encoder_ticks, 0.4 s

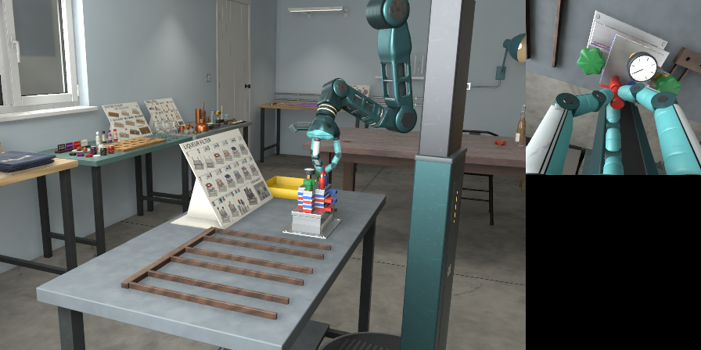R joints -52 -18 136 22 -84 149, 188 209 1002, 0 0 -100, -3 -100 0, 10, tips 0 -8 151, 14 8 151, -13 8 151. Torso joints 840. Base. Camera -424 1592 1316, 50 -84 -22, -86 -51 1
1451,1841,3600,2301,1087,3740,10,0,-8,151,14,8,151,-13,8,151,840,0,0,2048

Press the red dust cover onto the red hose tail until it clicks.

1452,1833,3576,2302,1117,3728,14,0,10,141,-18,-7,127,18,-5,129,840,0,0,2048
